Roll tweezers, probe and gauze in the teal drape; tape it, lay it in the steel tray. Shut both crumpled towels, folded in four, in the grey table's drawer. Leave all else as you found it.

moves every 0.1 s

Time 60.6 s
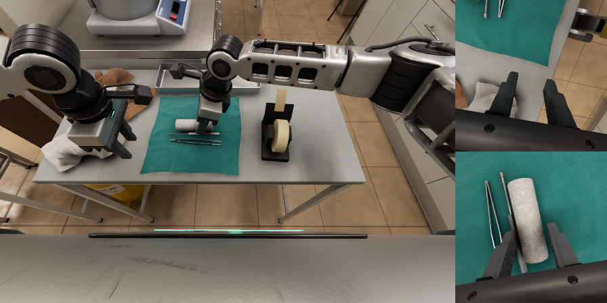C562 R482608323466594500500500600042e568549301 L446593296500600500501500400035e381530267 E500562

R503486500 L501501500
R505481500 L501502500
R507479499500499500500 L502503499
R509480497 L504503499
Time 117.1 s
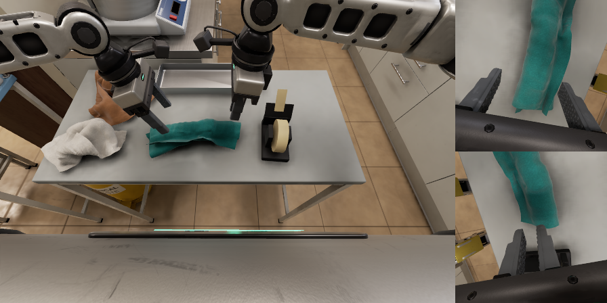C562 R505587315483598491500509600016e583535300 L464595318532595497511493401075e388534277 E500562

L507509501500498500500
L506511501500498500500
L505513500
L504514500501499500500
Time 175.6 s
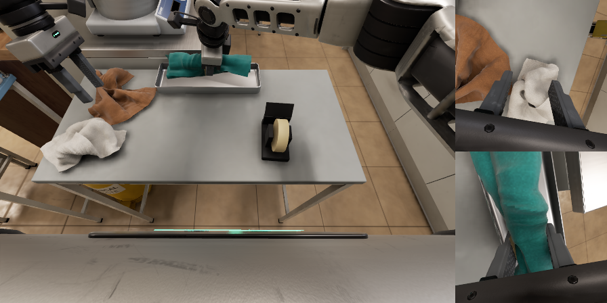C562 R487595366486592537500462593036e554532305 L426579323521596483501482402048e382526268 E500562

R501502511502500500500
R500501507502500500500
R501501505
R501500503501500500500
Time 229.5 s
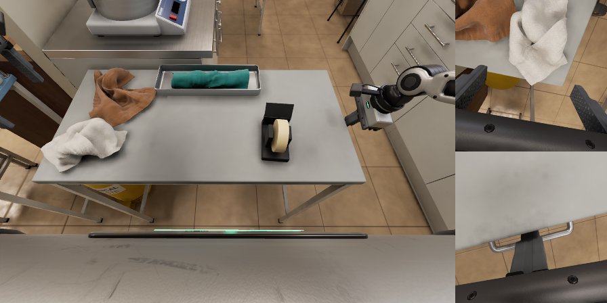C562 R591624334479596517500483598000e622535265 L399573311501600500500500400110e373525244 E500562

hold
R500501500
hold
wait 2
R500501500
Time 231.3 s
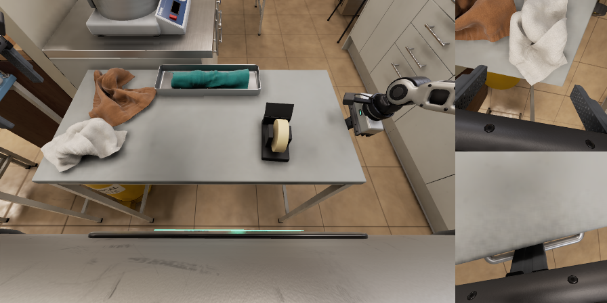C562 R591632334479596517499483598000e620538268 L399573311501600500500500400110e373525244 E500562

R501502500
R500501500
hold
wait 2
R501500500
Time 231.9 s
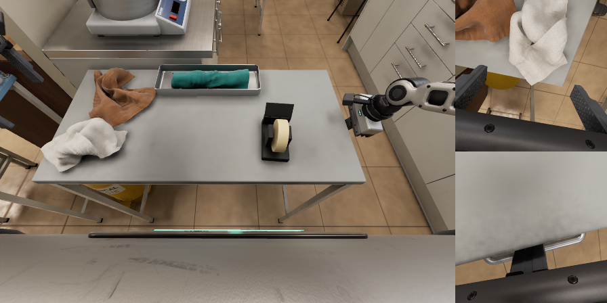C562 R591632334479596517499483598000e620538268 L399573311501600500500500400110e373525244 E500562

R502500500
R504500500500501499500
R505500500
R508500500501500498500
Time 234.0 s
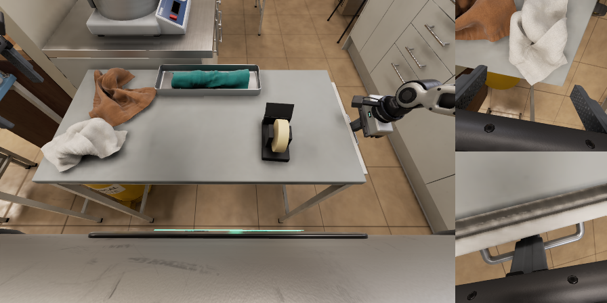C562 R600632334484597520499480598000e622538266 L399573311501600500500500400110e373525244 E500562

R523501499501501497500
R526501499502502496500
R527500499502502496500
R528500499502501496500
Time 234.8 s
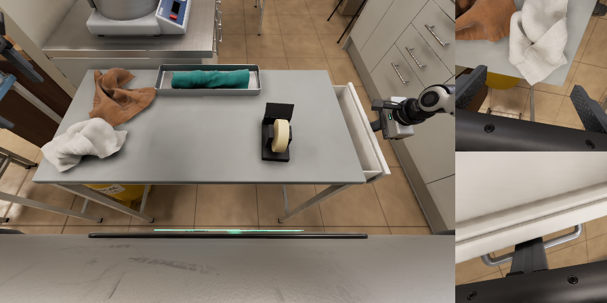C562 R616632335491596526500474596000e624538262 L399573311501600500500500400110e373525244 E500562

R529500497502501496500
R529500497502502495500e502496497
R529500497503502495500
R528500497503502496500
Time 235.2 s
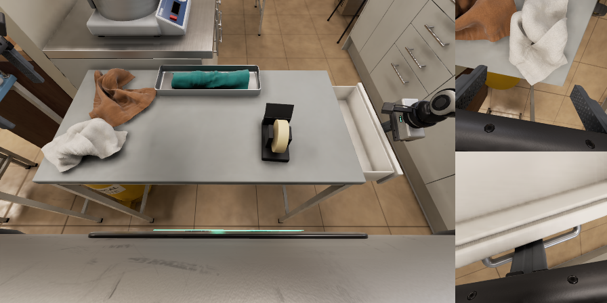C562 R625633335495595531500469595000e625537260 L399574311501600500500500400110e373525244 E500562

R529500497503502496500
R529500497503502496500
R529500496503502496500
R529500496503502496500
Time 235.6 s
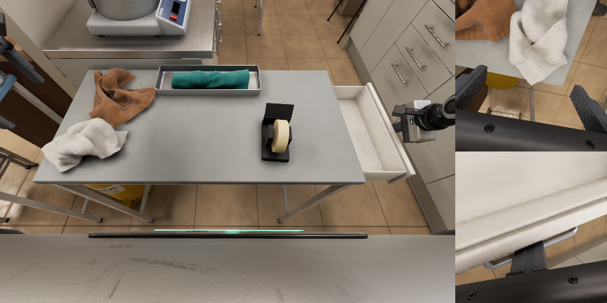C562 R634633335498593536499464593000e625538258 L399574311501600500500500400110e373525244 E500562

R529500496503502495500
R527500496502502496500
R526499495502502496500
R523499495502502496500
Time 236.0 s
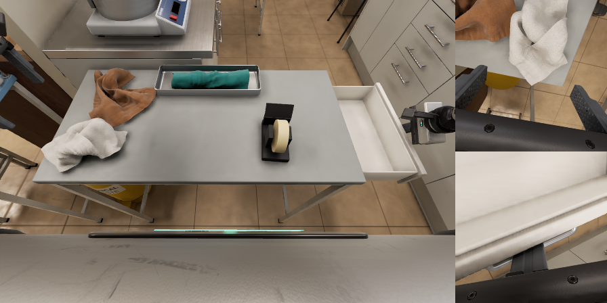C562 R641633335502592540499460592000e626539257 L399574311501600500500500400110e373525244 E500562

R520499495
R517499495501502498500
R514499495
R512499495
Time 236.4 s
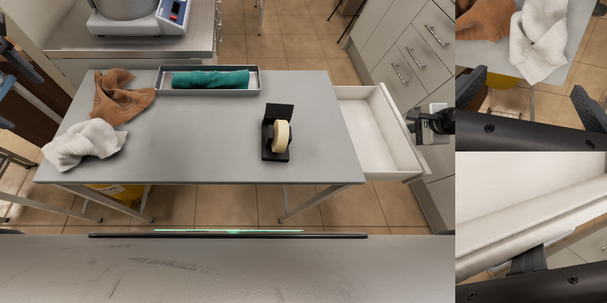C562 R644633335503591542499458591000e626540256 L399574311501600500500500400110e373525244 E500562

R510499495499502498500
hold
hold
R508495495
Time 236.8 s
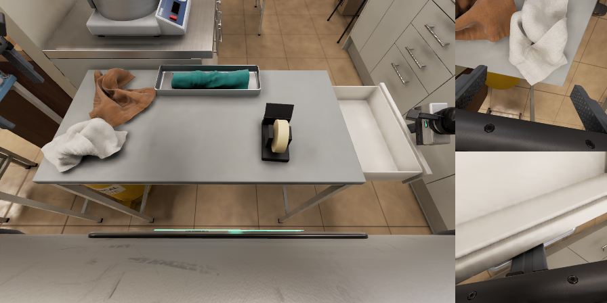C562 R644633335503591541499459591000e626540256 L399574311501600500500500400110e373525244 E500562

R506491495
R506482497
R505475498
R505472499
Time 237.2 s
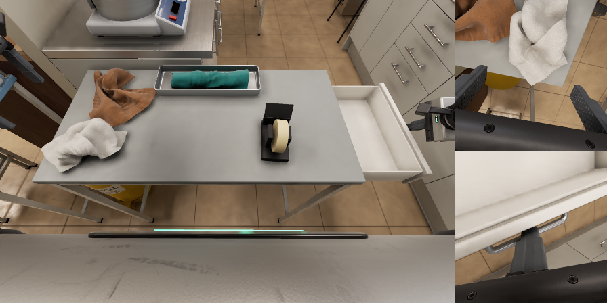C562 R645625334505591541500459591000e627536253 L399573311501600500500500400110e373525244 E500562

R500476500
R500477501
R500478501
R499482500
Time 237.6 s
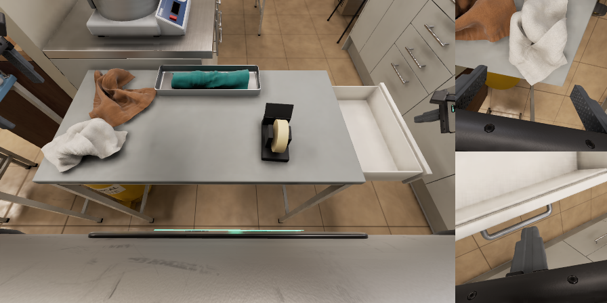C562 R645615334505591541500459591000e629532249 L399573311501600500500500400110e373525244 E500562

R499488500
R500494500
hold
hold
hold
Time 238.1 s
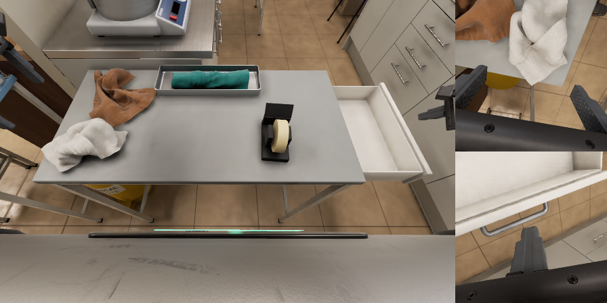C562 R645613334505591541500459591000e629531248 L399573311501600500500500400110e372525244 E500562

R499497500 L500500500500500501493
R498493500 L499501500
R498489500499500500500 L499501500500500500493
R497486500
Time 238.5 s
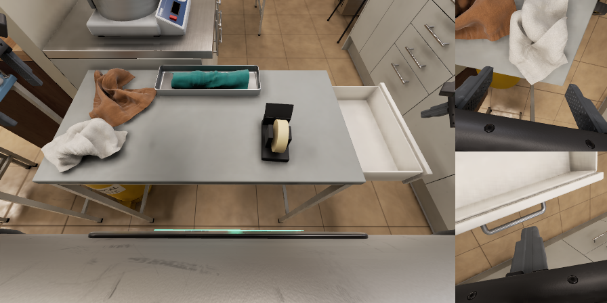C562 R644609334505591540500460592000e630530247 L398574311500600500500500400096e373525244 E500562

R495481499498500501500 L498501500500500500493
R493476498498499501500 L497501499
R490471498498499501500 L497502499500500500493
R488467498497500501500 L497502499
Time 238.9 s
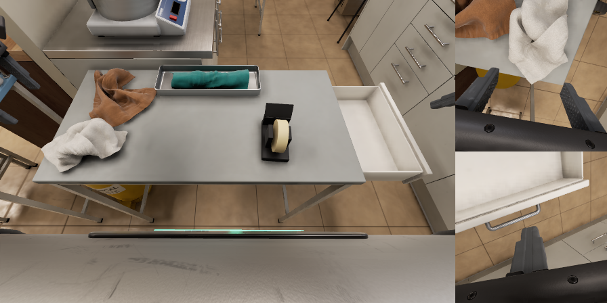C562 R640597333503593537500463593000e630528244 L397574311500600500500500400082e372525243 E500562

R484466497496500502500 L496502499500500500493
R480467497496499502520 L496503499
R476473497496499502500 L496503500500500500493
R473479496495499503500 L496503500
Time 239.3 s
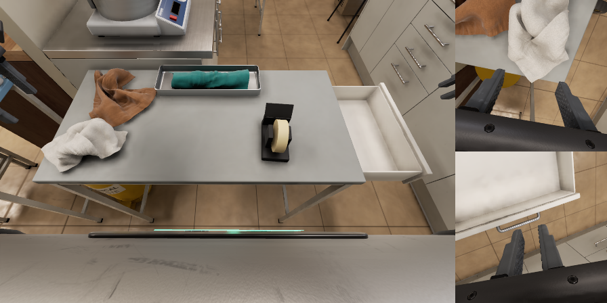C562 R631584331500595531500469595020e631526242 L395576310500600500500500400068e372525242 E500562

R467483495495499504500 L495503499500500500493
R461486494495499505500 L495503499
R455488494496499505500 L495503499
R451489494496499504500e498495509 L495504499e500501499
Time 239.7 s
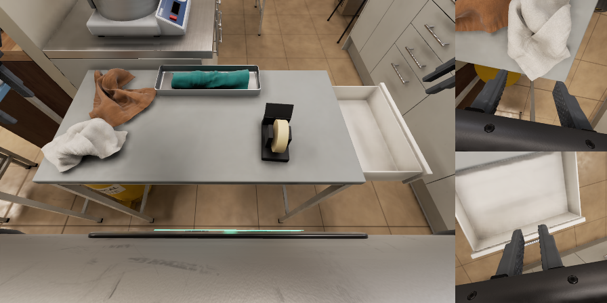C562 R613578329494597525500475597020e630526244 L393577310500600500500500400061e372525241 E500562

R448490493495499504500 L495504499e500501498
R446492493495499505500 L495503499
R445494493495498505500 L496502499
R446495493495498505514 L496503499
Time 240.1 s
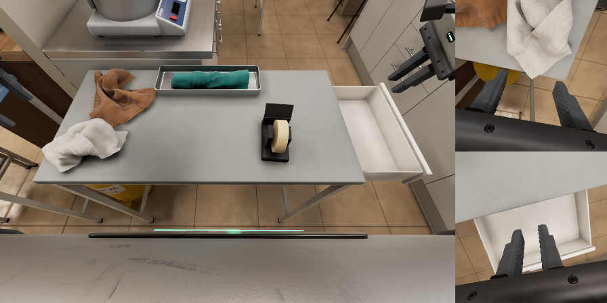C562 R589574325487598517500482598020e629524250 L391579309500600500500500400061e372525240 E500562

R447497494496499505500 L495504499
R449499495496500505500e491496523 L495503499
R450500495496499506500e491495523 L495503499
R450500496497499506500e488497526 L495503499
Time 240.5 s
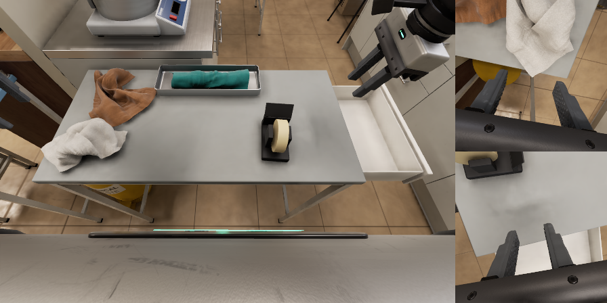C562 R566574323479597512500488599034e625522261 L389580309500600500500500400061e372526239 E500562

R450500496497500506500e487498526 L496503499
R450500496497500506500 L496504499
R450500496497499506500 L495504499
R449500496497499506500 L495503499
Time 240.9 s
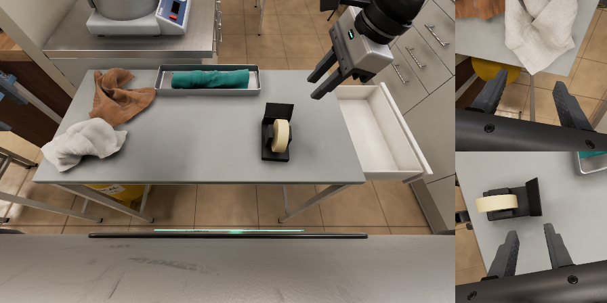C562 R543573321471595507500493600034e619522273 L387581309500600500500500400061e372526238 E500562

R450500496497500506500 L495503499
R450500496497500506500e477501527 L495503499
R451500497497499506500e475498526 L495503499
R451500497497499506500 L495503499
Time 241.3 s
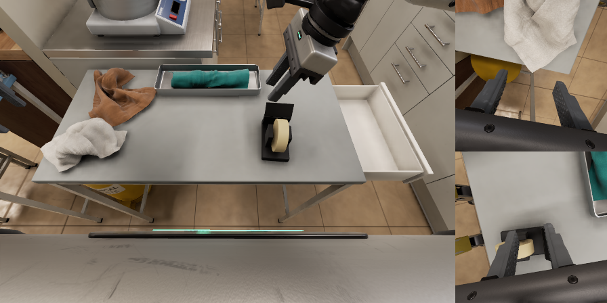C562 R521573319463593502500498600034e608522285 L385582308500600500500500400061e372526237 E500562

R451501498498501506500 L496503499
R451502498499503506500 L496503499
R451504499500504506500 L495503499
R452506499501504506500 L495503499
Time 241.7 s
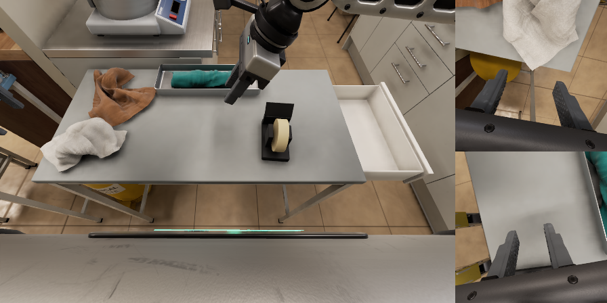C562 R502574318456590502504500600034e595524295 L383583308500600500500500400061e372525237 E500562

R452509499501504506500e468503517 L495504499
R453511499501504505500e466505515 L495503499e500499500
R456511499501504505500e468509512 L495503499
R459512499500504505500e468509510 L496503499
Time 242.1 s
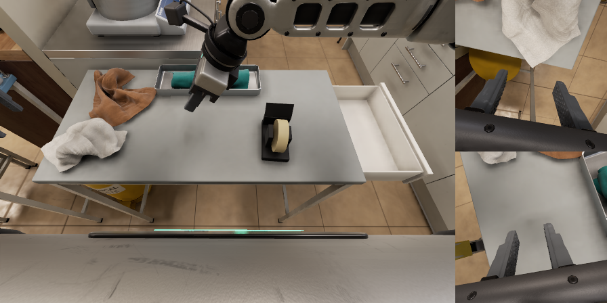C562 R478580317448585506510500599034e580527302 L381585307500600500500500400061e372526236 E500562

R463511500501504505500e471510507 L497502499e500500500
R467510500501504504500e474510505 L497502500
R473508500501503503500 L498502499
R478508500500502503500 L498502499
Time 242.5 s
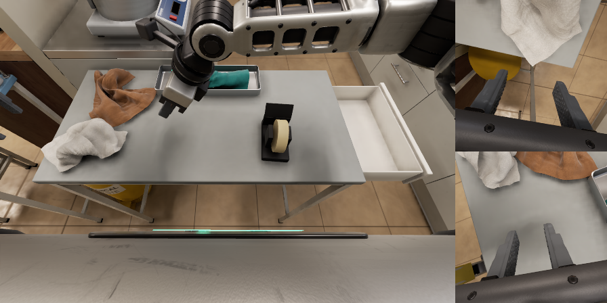C562 R465584317444583509515500599034e568532305 L379587307500600500500500400061e372526235 E500562

R483506500 L498501500
R487504500500501502500 L499501500
R491503500
R494503500 L499500500
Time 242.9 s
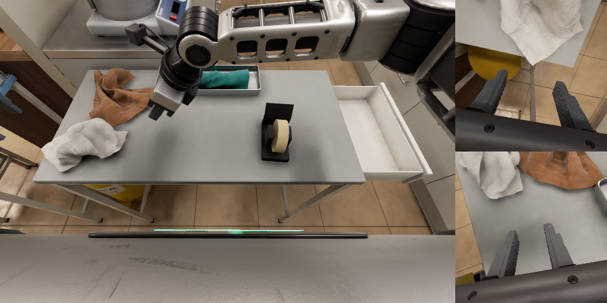C562 R459586317442581509517500599034e563534305 L379587307500600500500500400061e372526235 E500562

R496502500 L499500500
R499500500
hold
hold
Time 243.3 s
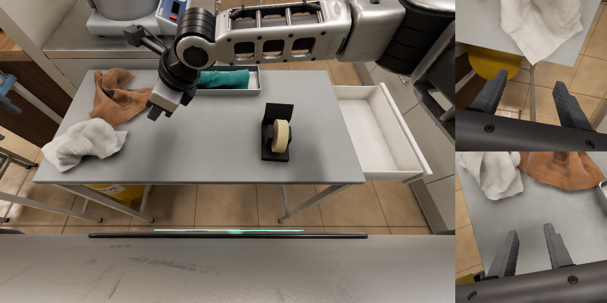C562 R459586317442581510517500599034e562534305 L379587307500600500500500400061e371526235 E500562

R498500500500501500493 L500500500500499501493
R496500500 L501500499500497501500
R493500499501500501494 L501500499500495500500
R490501499 L501501499500493500493
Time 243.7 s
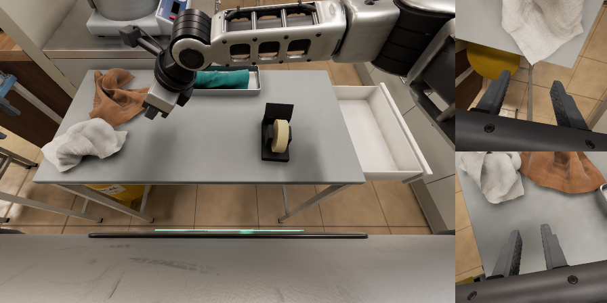C562 R456586317442581511517500599026e560535305 L379587307499600500506500400046e371526235 E500562

R486502499500499501500 L502502498500490500500
R484502499500499501500 L502502498500489500493
R483502499500500502500 L502503498500488500500
R482503499500500502500 L502504498500487500493
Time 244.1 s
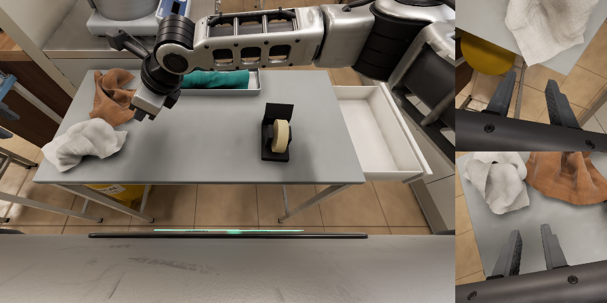C562 R449588317440579510517500599026e554536305 L380588306499600500523500403032e371525235 E500562

R482505499501499502500 L502504498500487500500
R483506498 L502505498500487500494
R484507499500500501500 L501507499500486500500
R484507499500500502500 L501508499500486500500
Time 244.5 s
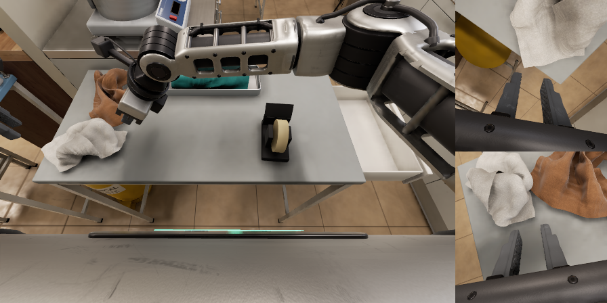C562 R441590316438578510516500599026e547539304 L381591305499600500543500410027e371526234 E500562

R484509499 L502508499500487500500
R484509499501499502500 L502508499500488500500
R485510500 L501509499500487500500
R486511500500500501500e486504496 L501510499500487500500
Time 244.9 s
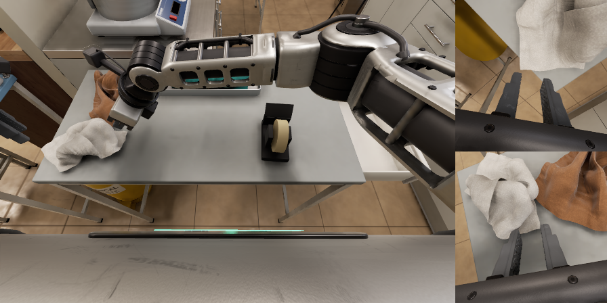C562 R434595316436577510515500599026e541543302 L381595304499600499561500420027e371526235 E500562

R485511500500500502500 L501511500500487500500
R486512500 L501513500500488500500
R487516500 L501518500500493500500
R488519500 L501522500
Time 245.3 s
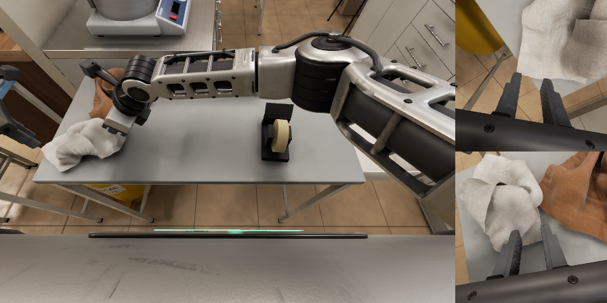C562 R428601316435576510515500599026e535546299 L382602305499600499571500430027e372527236 E500562

R490520500 L500522500
R493517500 L500520500
R496512500 L500515500
R497508500 L500509500
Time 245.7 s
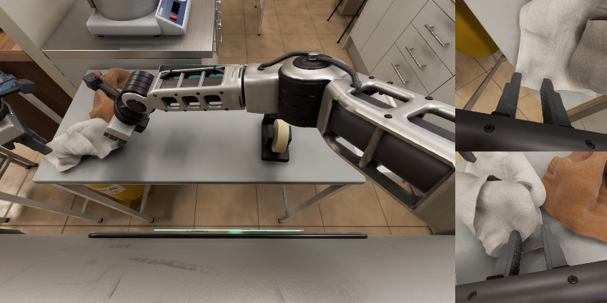C562 R425608316435576510515500599026e530550296 L382609305499600499571500429027e372528238 E500562

hold
hold
hold
hold
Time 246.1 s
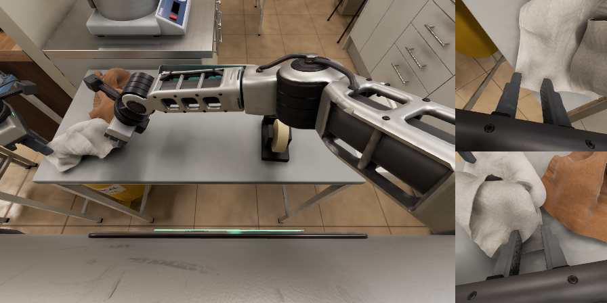C562 R425608316435575510515500599026e530551295 L382610305499600499571500429027e372528239 E500562

L500500500
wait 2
L500503500
L500505500501500499500
L500506500
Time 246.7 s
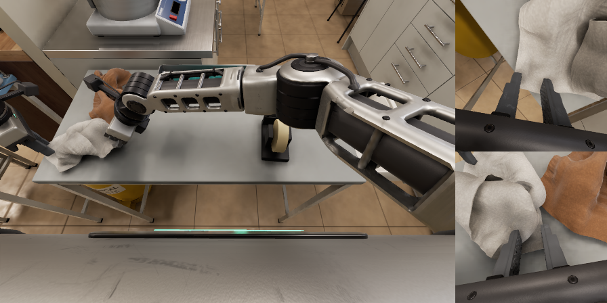C562 R425608316435576510515500599026e530551295 L382611305500600500571500429027e372528239 E500562

L500505500
L500503500
L500501500
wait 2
L500501500
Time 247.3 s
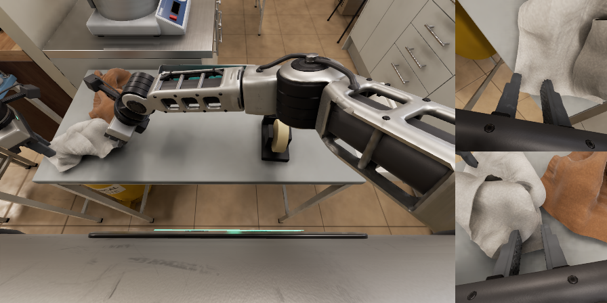C562 R425608316435576510515500599026e530551295 L382613304500600500571500429027e372529239 E500562

L500502500
L500504500
L500505500
L500506500500500500496
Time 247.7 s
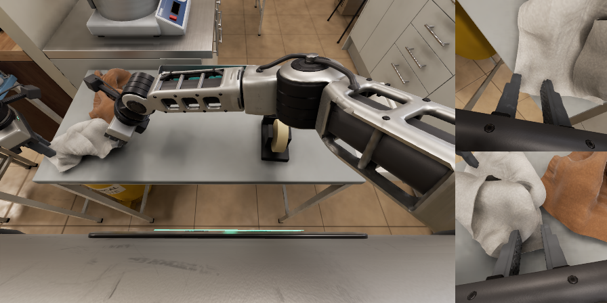C562 R425608316435575510515500599026e529551296 L382613305500600500571500429027e372529239 E500562

L500505500
hold
L500504500
L500504500500500500495
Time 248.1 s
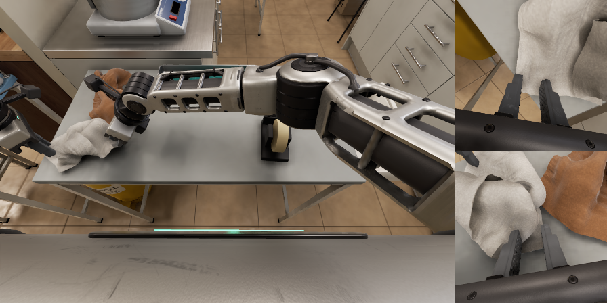C562 R425608316435575510515500599026e529551296 L382613305500600500571500430018e372529239 E500562

hold
hold
hold
L500503500500500500495
hold
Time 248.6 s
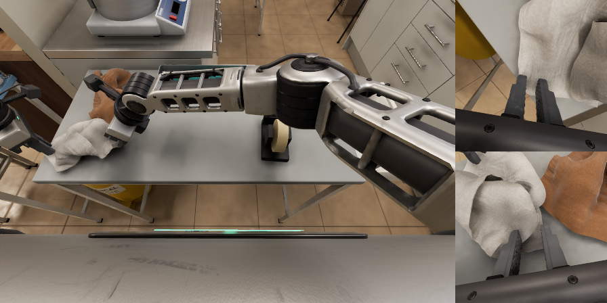C562 R425608316435575510515500599026e530551296 L382613305500600500571500430014e372529239 E500562

L500504500
hold
L500504500500500500496
hold
L500504499500500500497
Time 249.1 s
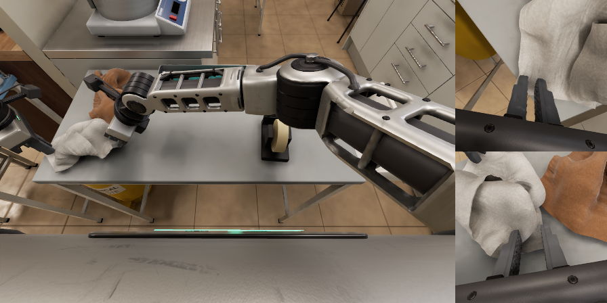C562 R425608316435575510515500599026e530551296 L382613305500600500571500430011e372529239 E500562

hold
L500504499500500499497
hold
L500504499499500500500
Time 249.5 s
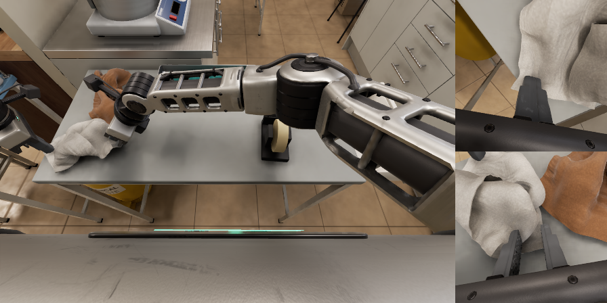C562 R425608316435575510515500599026e530551296 L382613305501600501571500430000e372529239 E500562

hold
hold
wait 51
L499498500
L499496499
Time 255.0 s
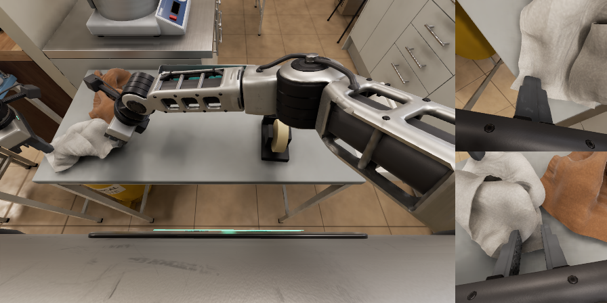C562 R425608316435576510515500599026e530551296 L382612305500600500571500430000e372529239 E500562

L500494500
L500493500
L499495500
L500498500500501500500
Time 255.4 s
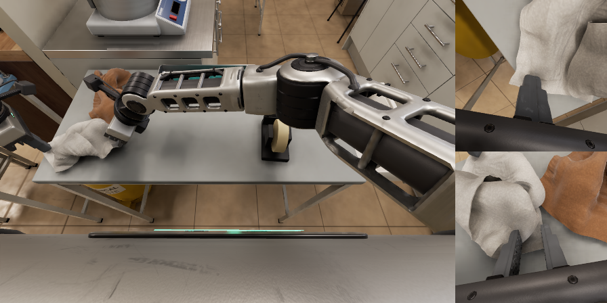C562 R425608316435576510515500599026e530551295 L382610304500600500571500430000e372528238 E500562

hold
L500500500
R500500500 L500500500500500500540
L501499500500500500540
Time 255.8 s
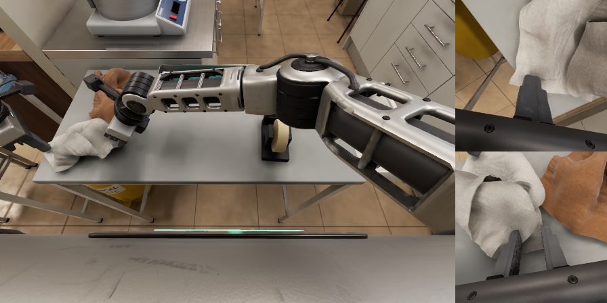C562 R425608316435576510515500599026e530551295 L382610304500600500570500429000e372528238 E500562

L502498500500500500540
L502497499500500500511
L503496499
L503497499
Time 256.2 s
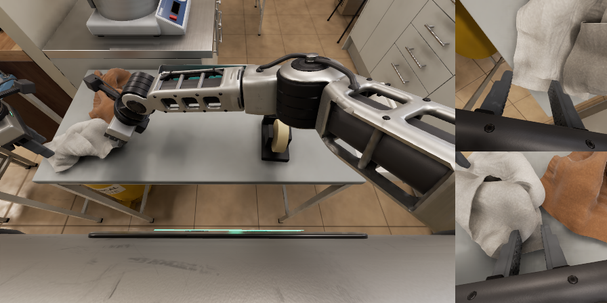C562 R425608316435576510515500599026e530551295 L383608304500600500571500429048e372528238 E500562

L503500499
L503502499500499500500
L502504499
L502506499
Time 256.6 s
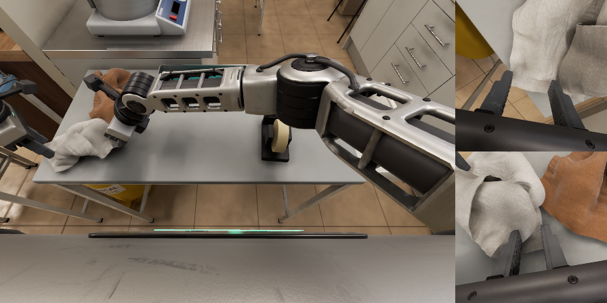C562 R425608316435576510515500599026e530551295 L384609304500600500571500430048e372528237 E500562

L501508499
L501508500
L500506500
L500504499
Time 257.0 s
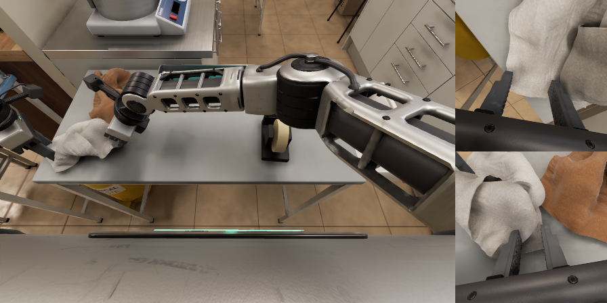C562 R425608316435576510515500599026e530551295 L384612304500600500571500430048e372529238 E500562

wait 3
L500501500
L500502500
L500504500
L500505500500500500493
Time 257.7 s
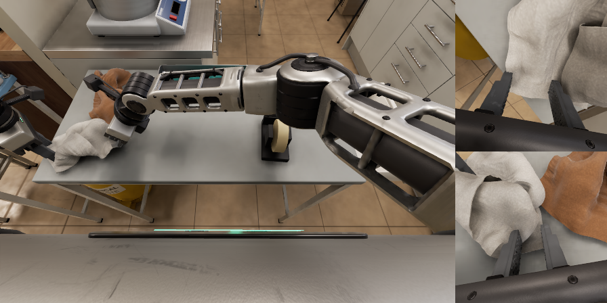C562 R425608316435575510515500599026e530551296 L384613303500600500571500430048e372529239 E500562

L500504500
L500504500500500500493
hold
L500504500500500500493
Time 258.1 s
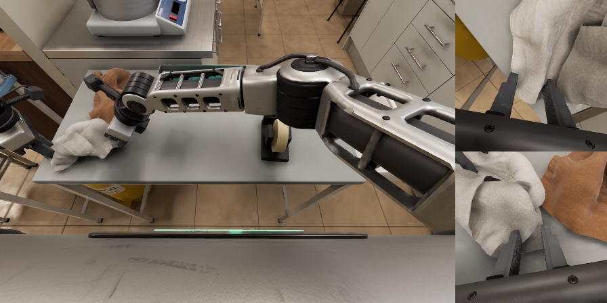C562 R425608316435575510515500599026e530551296 L384613304500600500571500430034e372529239 E500562

hold
L500503500500501500493
hold
L499504500500500500494
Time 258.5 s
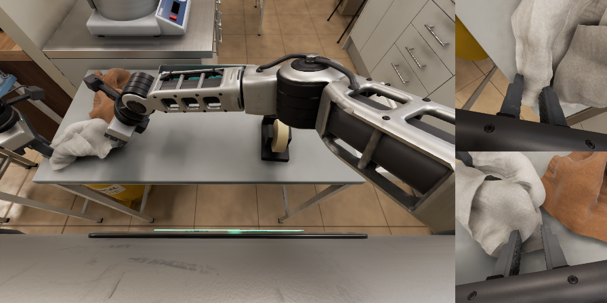C562 R425608316435575510515500599026e530551296 L384613304500600500571500429020e372529239 E500562

hold
L500504499499500500497
hold
L500503499500500500495
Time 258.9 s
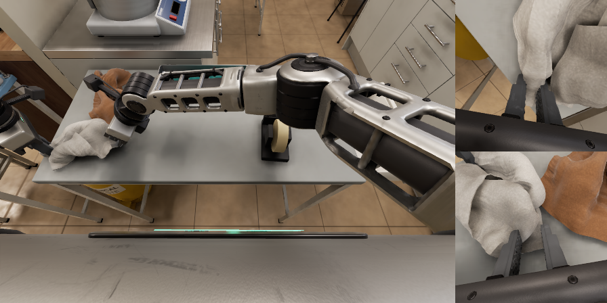C562 R425608316435575510515500599026e530551296 L384613304500600500571500429013e372529239 E500562

L500504499
L500504499500500500494
L500504499499500500494
L499504499499500500495
